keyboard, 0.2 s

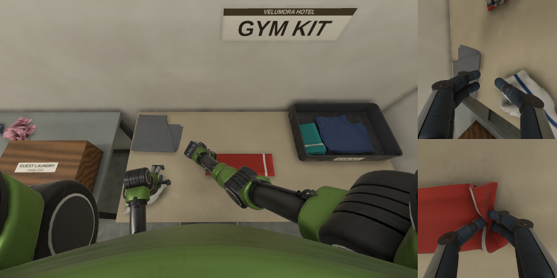R 0 1007 321, 0 100 0, -100 0 0, 2, tips 0 -10 143, 12 9 146, -12 10 145. L -235 847 228, 7 79 61, 1 61 -79, 25, tips 0 21 145, 12 -20 146, -12 -20 146. Base. Head 0 64. Camera 1028, 0 90 44, 100 0 0

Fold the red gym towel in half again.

R> d3 r4 j1 x2 L> x1
